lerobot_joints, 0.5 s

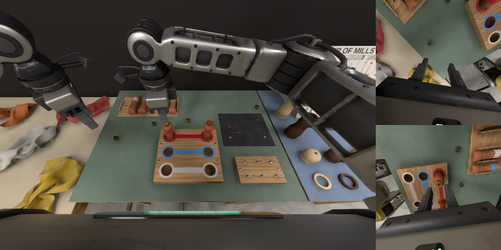R joints 83 1 -82 92 84 -98 -7, 370 76 176, 0 0 -100, 99 11 0, 29. L joints 54 69 -43 127 87 -107 2, 341 290 195, 0 0 -100, -76 -64 0, 50. Torso joints 475. Base. Head 0 55. Camera 114 0 487, 57 0 -82, 0 -100 0
{"right_j1.pos": 83.4, "right_j2.pos": 1.5, "right_j3.pos": -81.9, "right_j4.pos": 91.8, "right_j5.pos": 83.8, "right_j6.pos": -98.0, "right_j7.pos": -6.7, "right_grip.pos": 26, "left_j1.pos": 53.7, "left_j2.pos": 69.1, "left_j3.pos": -43.0, "left_j4.pos": 126.7, "left_j5.pos": 87.4, "left_j6.pos": -107.3, "left_j7.pos": 2.2, "left_grip.pos": 45, "t1.pos": 475.0, "forward.pos": 0.0, "left.pos": 0.0, "turn_left.pos": 0.0, "pan.pos": 0.0, "tilt.pos": 54.9}

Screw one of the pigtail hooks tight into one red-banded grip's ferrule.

{"right_j1.pos": 83.3, "right_j2.pos": 1.5, "right_j3.pos": -82.1, "right_j4.pos": 91.5, "right_j5.pos": 83.6, "right_j6.pos": -97.8, "right_j7.pos": -7.0, "right_grip.pos": 26, "left_j1.pos": 53.8, "left_j2.pos": 68.6, "left_j3.pos": -43.2, "left_j4.pos": 126.1, "left_j5.pos": 87.1, "left_j6.pos": -107.4, "left_j7.pos": 2.0, "left_grip.pos": 45, "t1.pos": 475.0, "forward.pos": -79.3, "left.pos": 0.0, "turn_left.pos": 0.0, "pan.pos": 0.0, "tilt.pos": 54.9}
